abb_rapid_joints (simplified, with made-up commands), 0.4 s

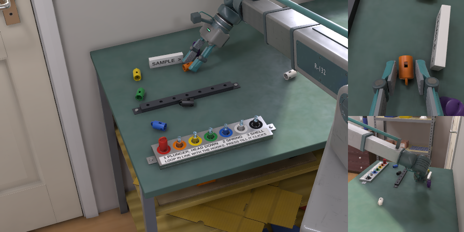R joints 52 73 151 151 44 -85 -110, 610 -452 22, 47 53 -71, 75 -66 1, 29. Torso joints 695. Base. Camera 82 825 1059, 31 -67 -67, -92 -38 -5
MoveAbsJ [51.6,73.1,151.4,151.4,44.2,-85.0,-109.6], v10, fine, tool0;
g_MoveTo 28.9;
Set_torso [695.0];
Set_base [0.0,0.0,0.0];

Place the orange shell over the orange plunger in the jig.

MoveAbsJ [51.6,73.0,151.5,151.5,44.2,-84.9,-109.6], v10, fine, tool0;
g_MoveTo 0.0;
Set_base [-0.1,-0.1,0.0];
